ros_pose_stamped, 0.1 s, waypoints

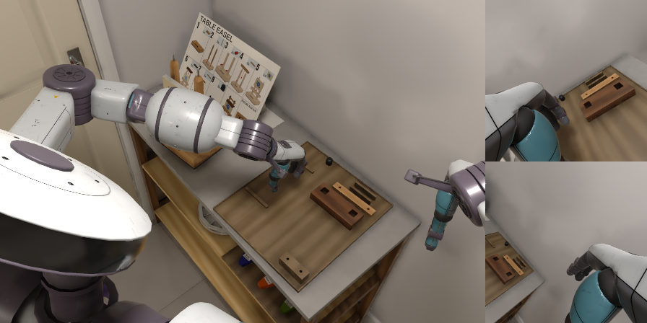R 575 -387 421, 0 0 -100, 100 0 0, 119, tips 21 -14 152, 30 130 154, 6 130 155. L 699 -7 143, -2 1 -100, -96 28 2, 63, tips 21 -16 153, 29 -99 155, 6 -100 155. Base. Camera -27 -307 1129, 55 34 -76, 52 -86 0
right_pose: {position: {x: 0.5753, y: -0.3870, z: 0.4209}, orientation: {x: -0.707, y: -0.707, z: 0.002, w: 0.000}}
right_gripper: {position: 0.1190}
right_thumb: {thumb_x: 0.0213, thumb_y: -0.0136, thumb_z: 0.1519}
right_index: {index_x: 0.0299, index_y: 0.1296, index_z: 0.1536}
right_middle: {middle_x: 0.0057, middle_y: 0.1303, middle_z: 0.1545}
left_pose: {position: {x: 0.6994, y: -0.0067, z: 0.1428}, orientation: {x: 0.602, y: -0.799, z: -0.008, w: 0.004}}
left_gripper: {position: 0.0627}
left_thumb: {thumb_x: 0.0213, thumb_y: -0.0163, thumb_z: 0.1530}
left_index: {index_x: 0.0295, index_y: -0.0993, index_z: 0.1548}
left_middle: {middle_x: 0.0057, middle_y: -0.0996, middle_z: 0.1546}
base: {forward: 0.0000, left: 0.0000, turn_left: 0.000}

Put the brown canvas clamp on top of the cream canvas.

right_pose: {position: {x: 0.5757, y: -0.3871, z: 0.4222}, orientation: {x: -0.707, y: -0.707, z: 0.000, w: 0.000}}
right_thumb: {thumb_x: 0.0212, thumb_y: -0.0135, thumb_z: 0.1519}
left_pose: {position: {x: 0.7120, y: -0.0357, z: 0.1326}, orientation: {x: 0.603, y: -0.798, z: -0.005, w: 0.003}}
left_gripper: {position: 0.0629}
left_thumb: {thumb_x: 0.0214, thumb_y: -0.0164, thumb_z: 0.1531}
left_index: {index_x: 0.0294, index_y: -0.0995, index_z: 0.1549}
left_middle: {middle_x: 0.0055, middle_y: -0.0996, middle_z: 0.1545}
base: {forward: 0.0003, left: 0.0002, turn_left: 0.001}
